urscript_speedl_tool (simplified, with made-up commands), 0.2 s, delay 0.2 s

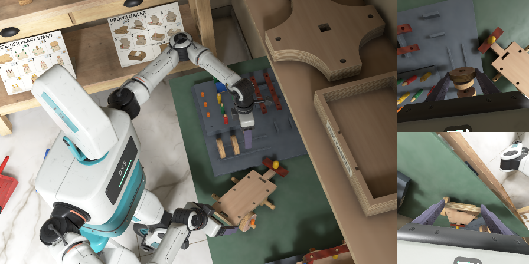R -108 1501 696, 35 86 38, -74 0 67, 110. L -5 1495 1021, -1 100 -5, 13 -5 -99, 74. Base. Camera 1587, -10 81 57, 99 12 0

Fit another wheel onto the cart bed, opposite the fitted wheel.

right: speedl(in_tool([0.000, 0.000, 0.000, 0.00, 0.00, 0.00]), a=5)
right: rq_move(56)
left: speedl(in_tool([-0.114, 0.158, -0.015, -0.41, -0.20, 0.67]), a=5)
left: rq_move(129)
set_base([0.000, 0.000, 0.00])
